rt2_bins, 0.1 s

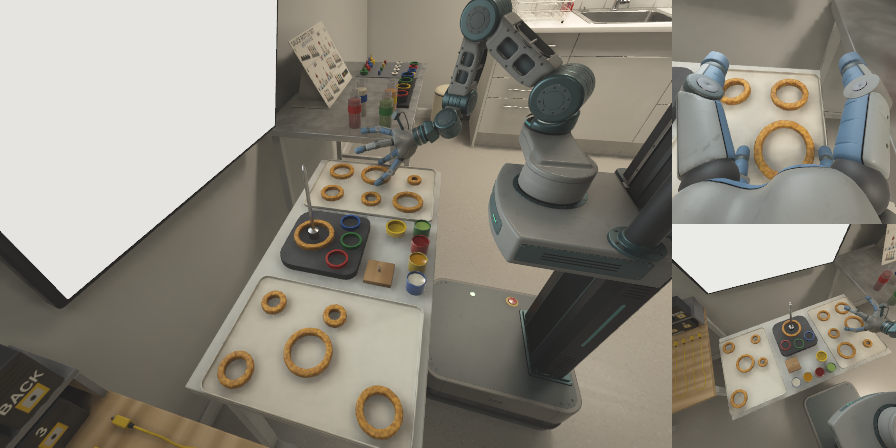R 535 -201 87, 88 9 -47, -26 -74 -62, 160, tips 0 -96 156, 96 0 156, 0 96 156, -95 0 156. Base. Camera 351 716 632, 25 -69 -67, -96 -29 -6

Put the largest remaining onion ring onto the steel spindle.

0 129 128 125 128 128 128 0 128 132 129 124 128 129 128 124 129 132 128 129 128 128 128
